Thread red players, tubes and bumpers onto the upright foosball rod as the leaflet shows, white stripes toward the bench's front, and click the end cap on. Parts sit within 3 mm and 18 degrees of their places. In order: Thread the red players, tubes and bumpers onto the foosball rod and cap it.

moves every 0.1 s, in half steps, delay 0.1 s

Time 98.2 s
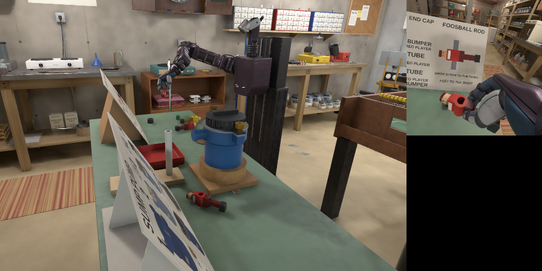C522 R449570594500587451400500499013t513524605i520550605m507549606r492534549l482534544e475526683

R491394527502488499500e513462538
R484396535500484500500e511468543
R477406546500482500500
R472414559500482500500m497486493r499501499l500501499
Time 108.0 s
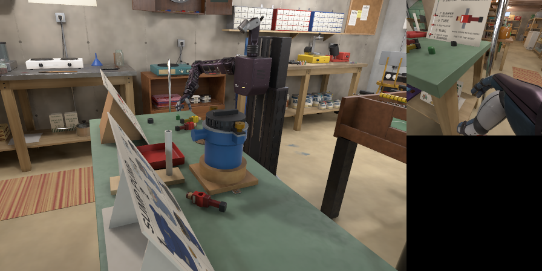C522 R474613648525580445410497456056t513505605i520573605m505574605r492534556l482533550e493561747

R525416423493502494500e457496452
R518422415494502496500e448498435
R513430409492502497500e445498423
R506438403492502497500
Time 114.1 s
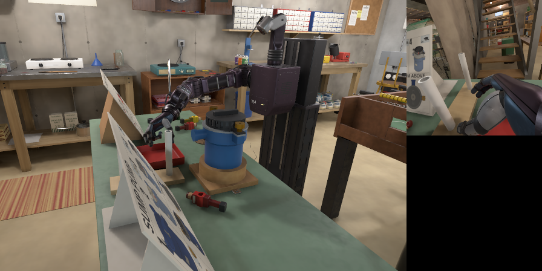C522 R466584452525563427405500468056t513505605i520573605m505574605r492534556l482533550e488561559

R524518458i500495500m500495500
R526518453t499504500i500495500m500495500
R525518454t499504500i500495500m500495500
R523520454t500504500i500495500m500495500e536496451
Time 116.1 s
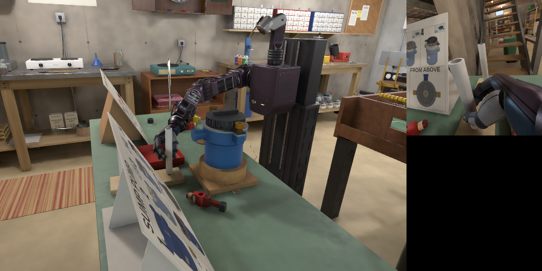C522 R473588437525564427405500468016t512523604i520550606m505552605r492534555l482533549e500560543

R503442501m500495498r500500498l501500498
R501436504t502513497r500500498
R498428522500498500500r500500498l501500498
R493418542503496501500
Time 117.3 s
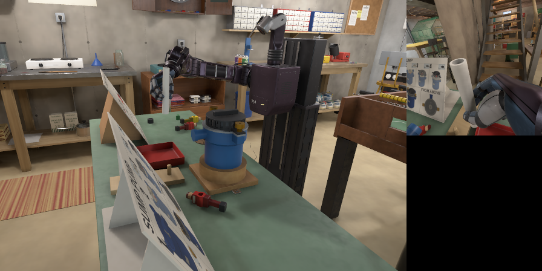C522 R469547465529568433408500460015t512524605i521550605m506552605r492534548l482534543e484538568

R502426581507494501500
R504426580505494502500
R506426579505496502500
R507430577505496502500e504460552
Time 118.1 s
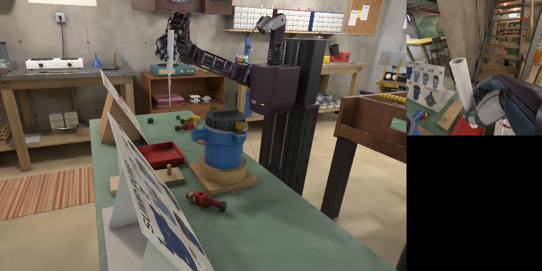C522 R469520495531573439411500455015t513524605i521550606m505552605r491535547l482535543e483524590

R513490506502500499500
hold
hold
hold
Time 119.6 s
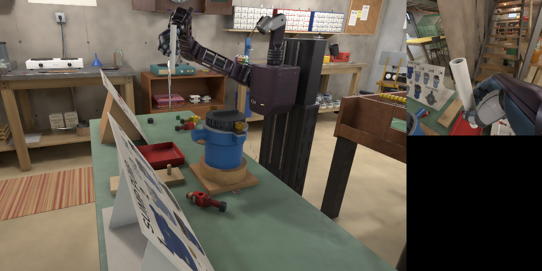C522 R471517499530574440410500456015t513524605i521550606m505552605r491535547l482535543e484521594

B496476454
B495471445
B494466436
B493463430
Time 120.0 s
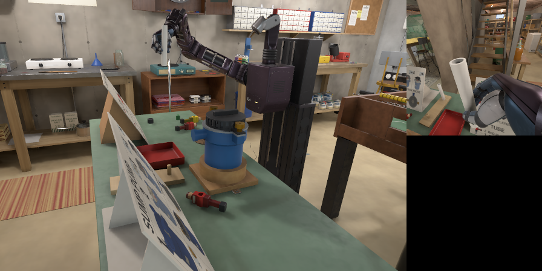C522 R459517524522574436406500467015t513524605i521550606m505552605r491535547l482535543e485521617

B492460424
B491458421
B491458419
B491458420
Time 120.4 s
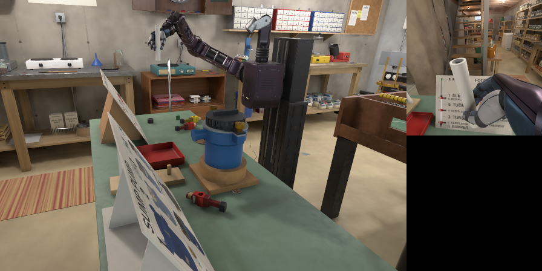C522 R447517570508574433401500488015t513524605i521550606m505552605r491535547l482535543e492521655

B492460423
B492461426
B493465432
B494468440
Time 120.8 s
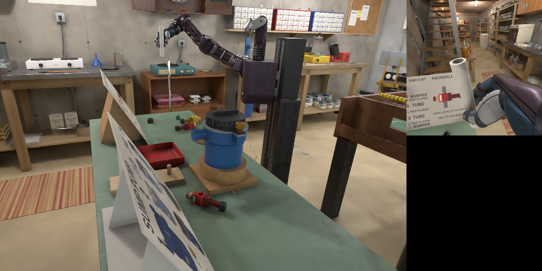C522 R446517620493573432401500511015t513524605i521550606m505552605r491535547l482535543e509521692

B495473448
B496478458
B498485470
B499491483
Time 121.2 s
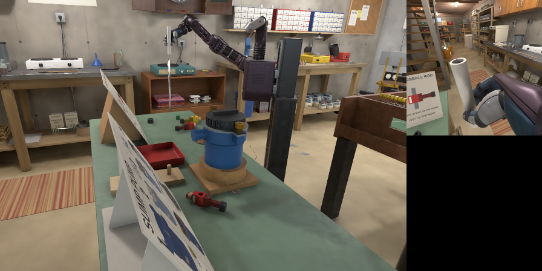C522 R452517654482573434404500527015t513524605i521550606m505552605r491535547l482535543e525521714

hold
hold
R500500478498500501500 B500500500
R497500460496500500500
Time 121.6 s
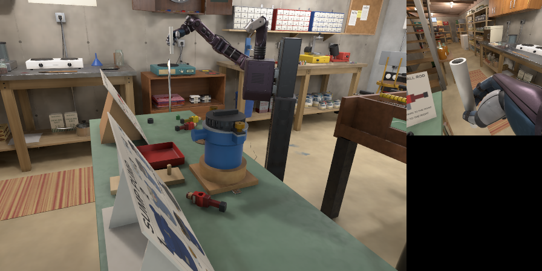C522 R453517660480573435404500530015t513524605i521550606m505552605r491535547l482535543e528521718

R496500448494500500500
R494500442494500500500
R494502442492500501500
R496508446489500500500
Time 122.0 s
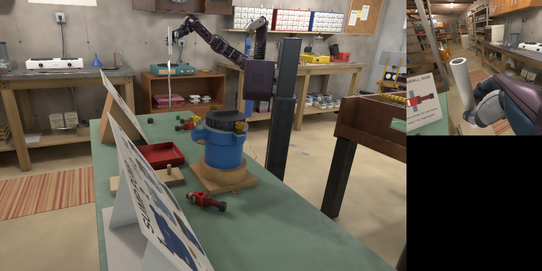C522 R452517651480571432404501530015t513524605i521550606m505552605r491535547l482535543e525521714

R497516460
R499522475496500500500
R501526487
R501530493498500501500
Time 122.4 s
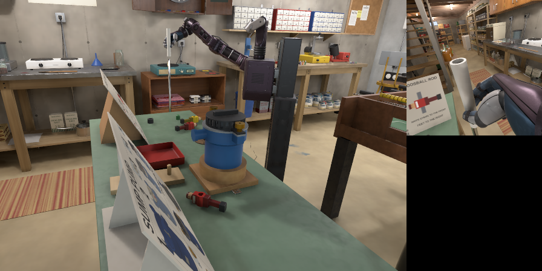C522 R451520643480568429405503529015t513524605i521550606m505552605r491535547l482535543e522522712

R503532497e503512512
R502536499
R503544497t503514496i498491497r500501499
R501556497
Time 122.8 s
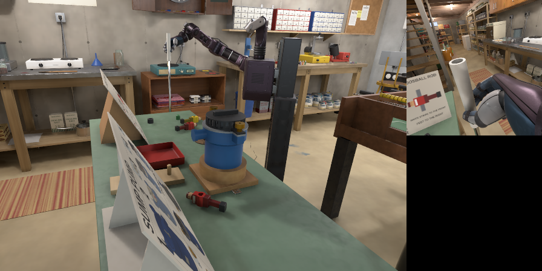C522 R451526642480567428405503530015t513524605i521550606m505552605r491535547l482535543e523525714

R501576497
R502596499
R501612497e503554523
R501616497
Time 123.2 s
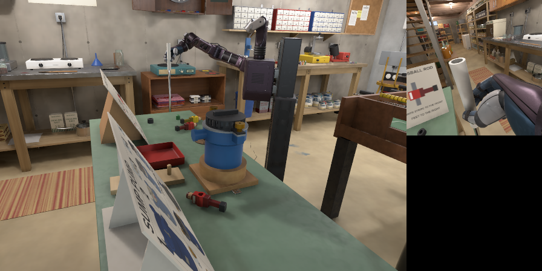C522 R451541642480567428405503530015t514524605i521550606m505552605r491536547l482535543e522533717

R503614497
R503616497
R501614497
R501616497e501564502
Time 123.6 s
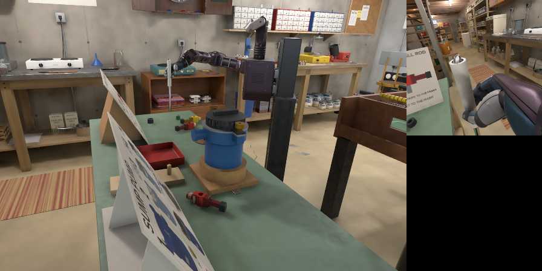C522 R451565642480567428405503530015t514524605i521550606m505552605r491536547l482535543e522546720

R501612497
R503614497
R501618497
R501616497e510572492
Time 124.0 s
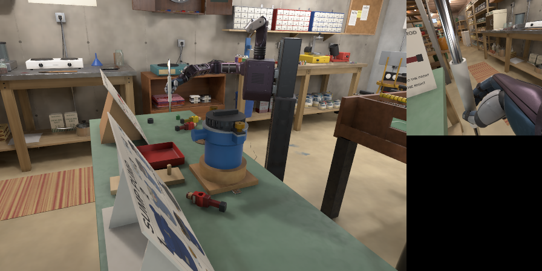C522 R451588642480567428404503529015t514524605i521550606m505552605r491536547l482535543e523560721

R501614497e510568487
R501614497e511568485
R501616497e513572480
R501616497e516572476
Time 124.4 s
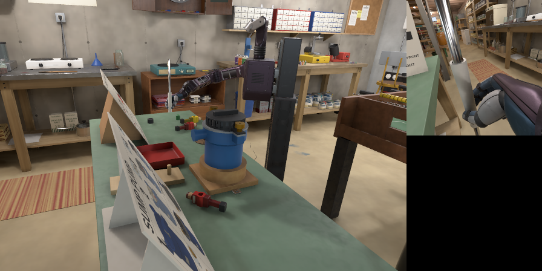C522 R451611642480567428404503529015t514524605i521550606m505552605r491536547l482535543e525574718

R501614497e517570472
R501616497e519570467
R501616497e519568460
R501614497e518566454
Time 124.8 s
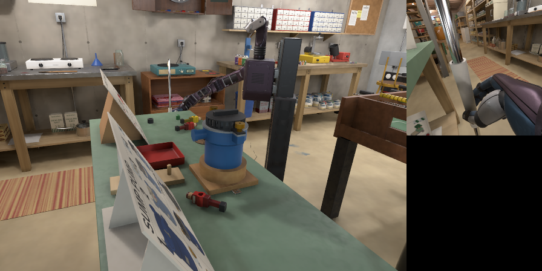C522 R451635642480567428404503529015t514524605i521550606m505552605r491536547l482535543e528588713

R501614497e516564448
R501614497e515560440
R501608497
R501598497
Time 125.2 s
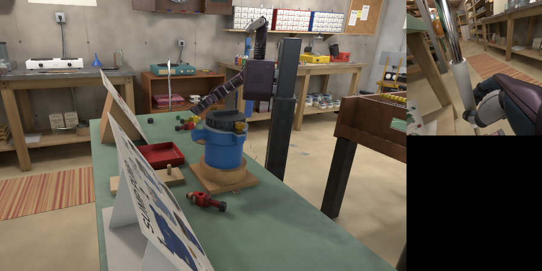C522 R451658642481567428404503529015t514524605i521550606m505552605r491536547l482535543e531600703

R501580497
R501562497
R501542497t501513496
R499528498
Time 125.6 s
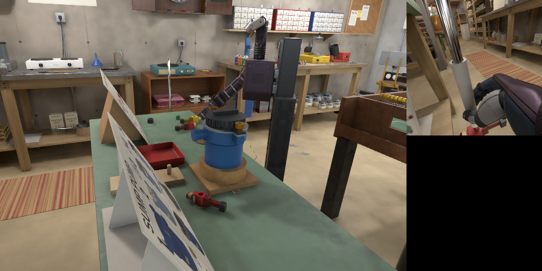C522 R451675642481567428404503529015t514524605i521550606m506552605r491536547l482535543e532608689

R499514498
R499504498
hold
hold
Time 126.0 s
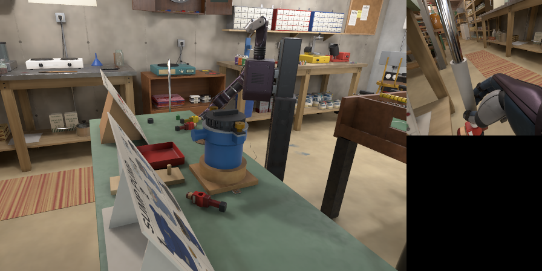C522 R451679642480567428404503529014t513525604i521551606m506553605r491536547l482535543e532609684

hold
Rt501506499i499495499m500497499
Rt501500500i500499500m500499500
Rt500498500i500502500m500502500
Rt500496500i500504500m500504500
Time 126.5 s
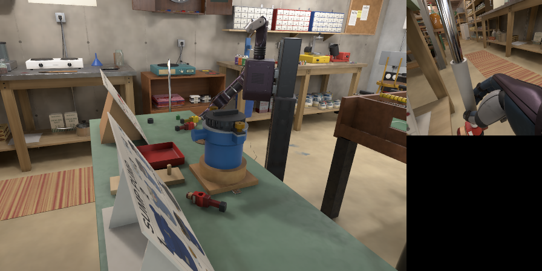C522 R451679642480567428404503529016t513524605i521552606m506554606r491536547l482535543e532609683

Rt500490500i500513499m500510500r500500501l500500501
Rt500483500i499521499m500519499r500498505l500498504
Rt500486500i499517499m500514500r500499504l500499503
Rt500492500i499509500l501498505
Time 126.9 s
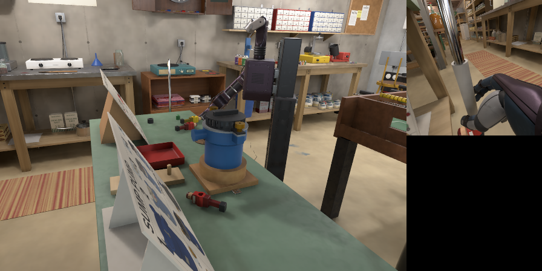C522 R451679642480567428404503529043t512512605i521567606m506567605r491534549l482534545e532609683

Rr500500502
hold
Rr500500502
Rr500500502l500500501
Rl500500501
Rr500500502
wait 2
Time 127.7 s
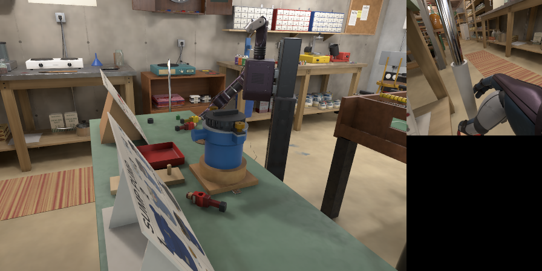C522 R451679642480567428404503529052t512507605i520572606m506572606r492534554l482533550e532609683

R506496509
R514488525
R530476544500498500500
R550464555
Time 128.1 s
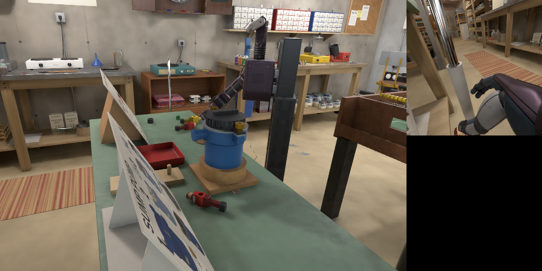C522 R453677645480567429405503530052t512507605i520572606m506572606r492534555l482533550e533609688

R568454557500496500500
R580448554500494500500
R584446548500492500500
R586446543500492500500
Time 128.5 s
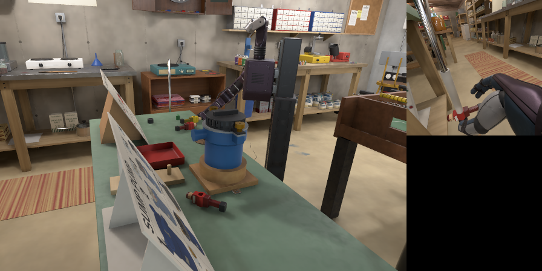C522 R466668657482568429404503527052t512507605i520572606m506572606r492534555l482533550e544606710

R587444540500492500500
R588442538500490500500
R590442535499490498500
R589442533499490498500
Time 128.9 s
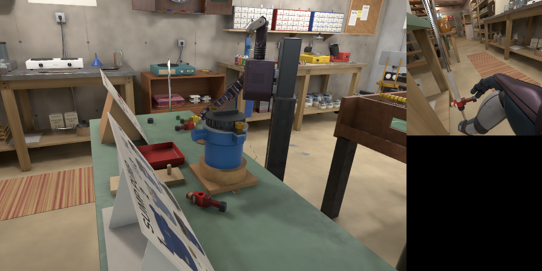C522 R484657666486568428402503522052t512507605i520572606m506572606r492534555l482533550e558599727

R588442532500490500500e562434557
R589440533500490500500
R586438532500490500500
R586438532499488498500
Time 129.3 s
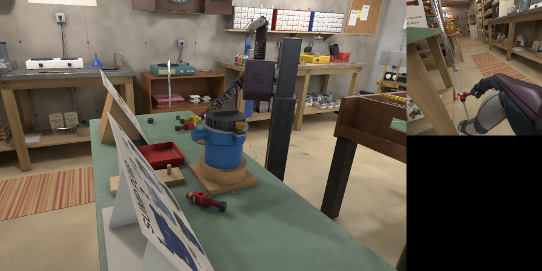C522 R499646672489569428402503517052t512507605i520572606m506572606r492534555l482533550e571586739

R584436533500488500500
R582436534500490500500
R577440532500490500500
R567448527499490498500
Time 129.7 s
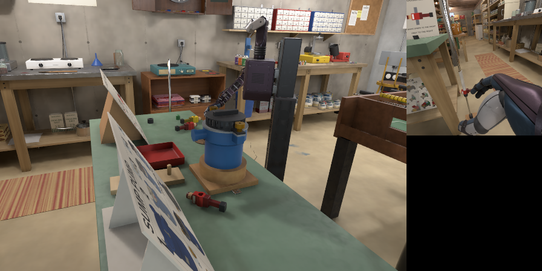C522 R519632680495569428401503510052t512507605i520572606m506572606r492534555l482533550e585569746

R559452524499492498500
R560448526500492500500
R566438532500488500500e545394488
R571430536502486499500e542374481
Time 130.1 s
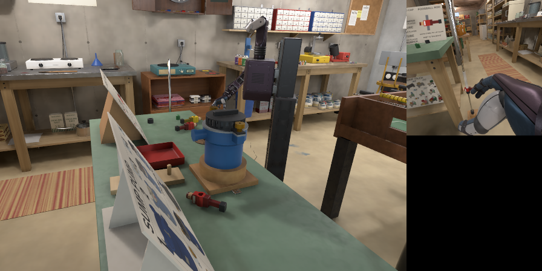C522 R531621686499570428400503504052t512507605i520572606m506572606r492534555l482533550e596553747

R569428537502488499500e536368471
R560432536500490500500e531382464
R549440532500490500500e519404462
R536452526499490498500e513428467
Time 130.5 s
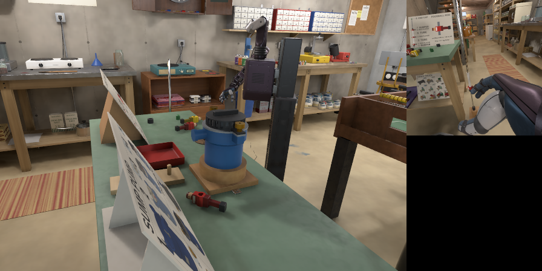C522 R545607693504570429400503497052t512507605i520572606m506572606r492534555l482533550e604528742

R523466519e507454475
R513482510499496498500
R506492504500498500500
hold
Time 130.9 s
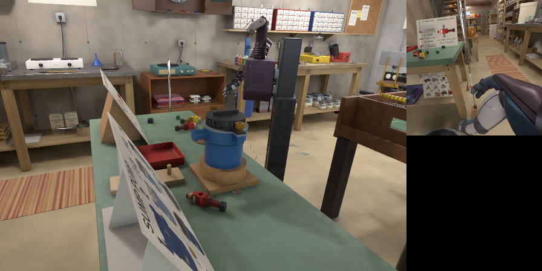C522 R549601697508570429400503493052t512507605i520572606m506572606r492534555l482533550e606517736

hold
R497500499
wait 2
R499492498e498492501
R499478498e498478501
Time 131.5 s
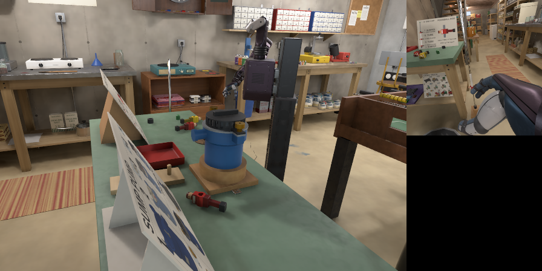C522 R549601697508570429400503493052t512507605i520572606m506572606r492534555l482533550e607517736

R499460498e500462500
R499448498e501452497
R499442498e502444495
R499448498e499450498
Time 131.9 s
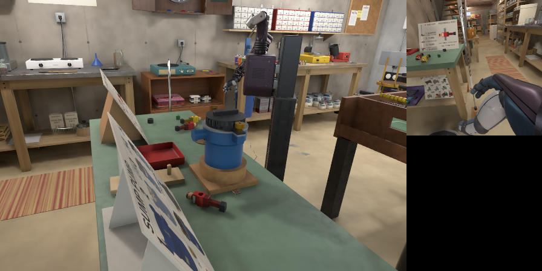C522 R549592697508570429400503493052t512507605i520572606m506572606r492534555l482533550e607510736

R497452499e500452500
R497452499e500454500
R499454498e500456500
R499456498e499458503
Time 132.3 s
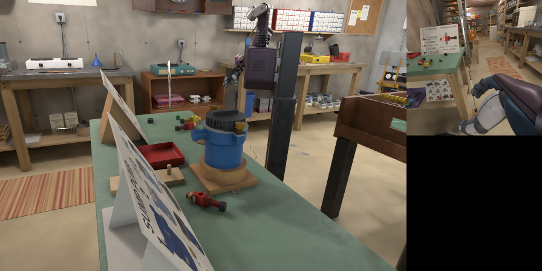C522 R549582697508570429400503493052t512507605i520572606m506572606r492534555l482533550e607499735

R499454498e499456503
R499454498e499454503
R499462498e498462505
R499474498e499476507
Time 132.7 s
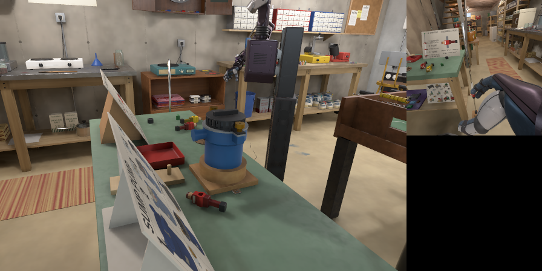C522 R549573697507570429400503493052t512507605i520572606m506572606r492534555l482533550e607490735

hold
hold
hold
hold
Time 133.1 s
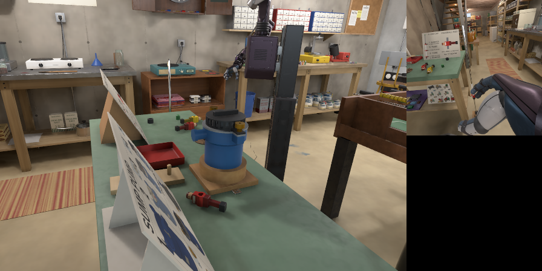C522 R549571697508570429400503493052t512507605i520572606m506572606r492534555l482533550e607487736

hold
hold
B500502503
B501505509
B502508515
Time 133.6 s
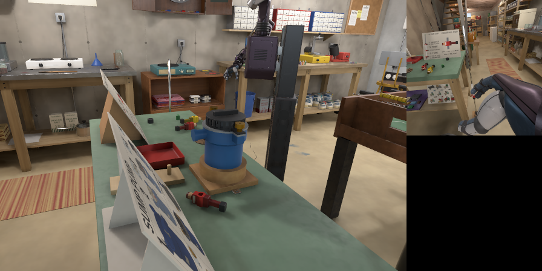C522 R549571697508570429400503492052t512507605i520572606m506572606r492534555l482533550e606487736

B502511521
B503513526
B503516532
B504520537
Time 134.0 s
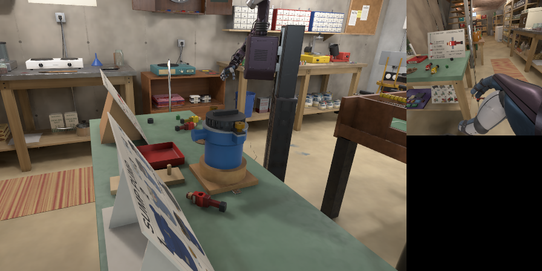C522 R542571689512570430401503486052t512507605i520572606m506572606r492534555l482533550e598487733

R497500497 B504523542
B504525547
B504527552
B505530557
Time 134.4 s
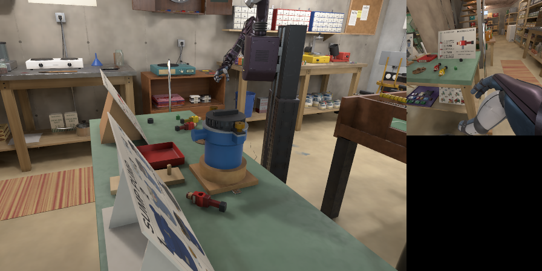C522 R531571673521570432404503473052t512507605i520572606m506572606r492534555l482533550e582487725

B506532561
B506534566
B505536569
B505538572
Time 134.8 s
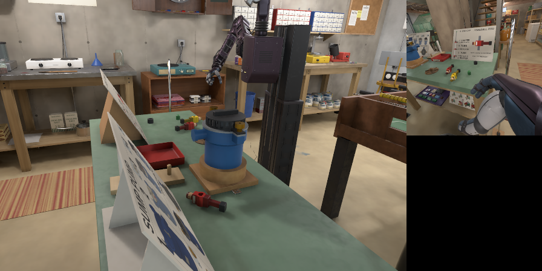C522 R519571648534570437410503456052t512507605i520572606m506572606r492534555l482533550e560487709

B506540575
B507542579
B506543581
B506544583
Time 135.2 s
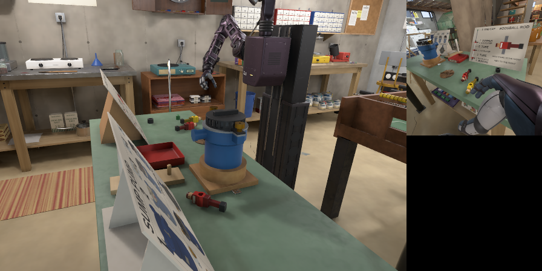C522 R511571616547570446423503437052t512507605i520572606m506572606r492534555l482533550e538487684

B506545585
B507546587
B506547589
B506547589
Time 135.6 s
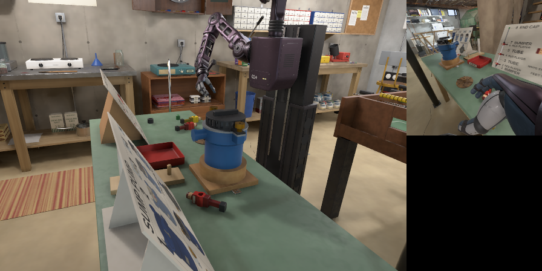C522 R510571578559570460441503420052t512507605i520572606m506572606r492534555l482533550e520487652

B506547589
B507547589
B507546588
B506547588
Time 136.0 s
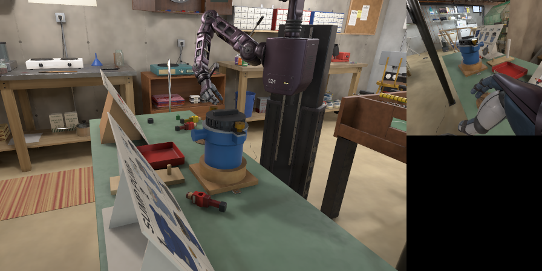C522 R520571540567570476464503407052t512507605i520572606m506572606r492534555l482533550e510487614

B506546587
B506545585
B506544584
B506542580
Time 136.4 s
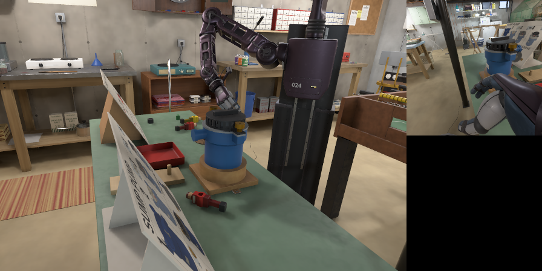C522 R538571506571570494488503401052t512507605i520572606m506572606r492534555l482533550e510487575

B506541577
B506539574
B506538573
B506536569
